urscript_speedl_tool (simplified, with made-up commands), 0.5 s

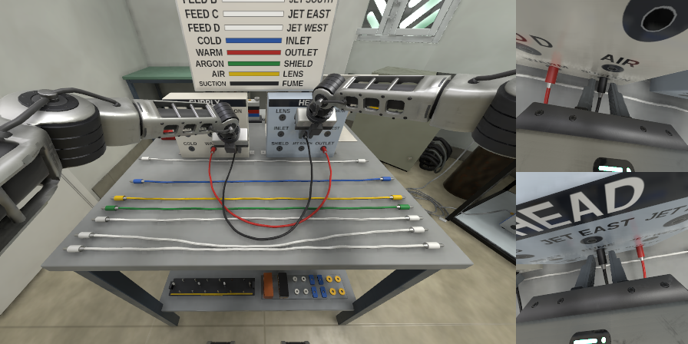R 169 290 548, 0 83 56, 100 0 0, 25. L -87 352 548, 0 82 57, 100 0 0, 25. Base. Head 0 40. Camera 404, 0 64 76, 100 0 0

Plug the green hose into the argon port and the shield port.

right: speedl(in_tool([-0.025, 0.011, -0.053, -0.04, 0.01, 0.06]), a=5)
right: rq_move(197)
left: speedl(in_tool([-0.022, -0.019, -0.056, 0.04, 0.00, -0.06]), a=5)
left: rq_move(197)
set_base([0.000, 0.000, 0.000])
set_head([0.00, 0.00])
